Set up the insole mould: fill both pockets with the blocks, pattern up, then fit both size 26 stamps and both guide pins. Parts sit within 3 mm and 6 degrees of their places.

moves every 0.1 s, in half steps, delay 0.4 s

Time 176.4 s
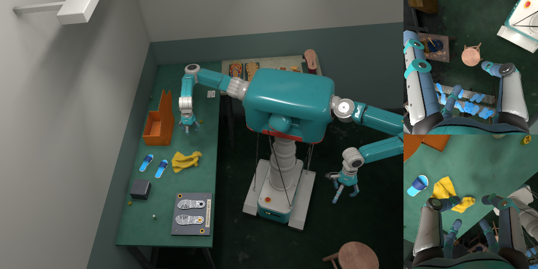C550 R432850548493600499598506481055t500466623i535500623m500534623r466500623e444810620 L617852431497598482427510568056t500535623i596500609m500465623r407500611e688788458

R507484620502510501500e602516571
R504492621503512503500e602526556
R500498621504512506500e600528541
R495500621507512510500e599522534
R493500620509512513500
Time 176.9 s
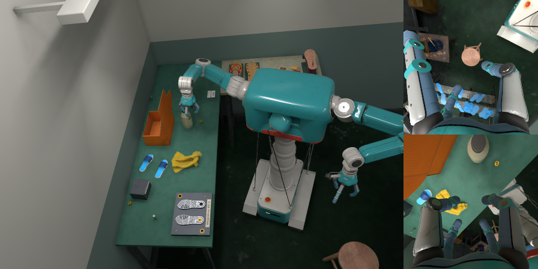C550 R434836574493600499596507474055t500466623i535500623m500534623r466500623e465812638 L617852431497598482427510568056t500535623i596500609m500465623r407500611e688788458

R489500620515512516500
R483500618517514516500
R477498617517514516500
R473498615517514515500
R469498616513514510500e522512499
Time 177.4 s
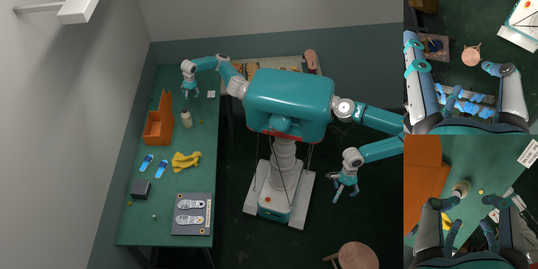C550 R434835608484599505592517464055t500466623i535500623m500534623r466500623e491818646 L617852431497598482427510568056t500535623i596500609m500465623r407500611e688788458

R465502614507512503500e501508498
R462512612496512494500e482492501
R459520609487512485500e460478501
R459538594479510479500
R462556577475508478500
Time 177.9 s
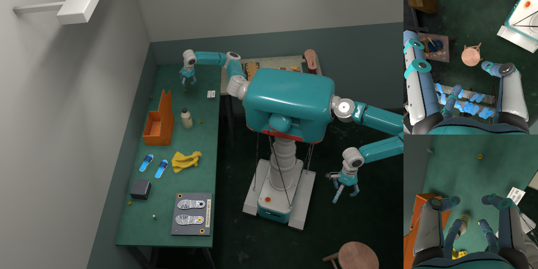C550 R427835640475594521583532455055t500466623i535500623m500534623r466500623e500819647 L617852431497598482427510568056t500535623i596500609m500465623r407500611e688788458

R468574565476510480500
R472594556483510485500
R477608540489508491500
R483614527495508496500e460544477
R489604515499508497500e473546477
